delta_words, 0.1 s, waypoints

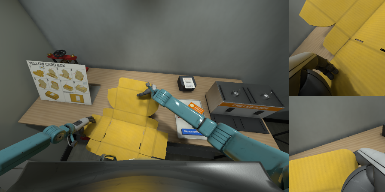R -11 557 438, -76 59 28, 52 28 81, 84, tips 15 -3 124, 21 96 125, 4 96 125. L -365 704 242, 1 100 2, -38 2 -93, 83, tips 15 3 124, 21 -97 126, 5 -93 124. Base. Head 0 54. Camera 1480, 0 81 58, 100 0 0

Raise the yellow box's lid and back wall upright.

R left 2 down 1 away 3 tipaway 0t501500501i501499501m500499500 L left 2 down 13 near 5 tipnear 3 tipleft 1 open 2t500499500i500500500m497491503 B500500500 E501500
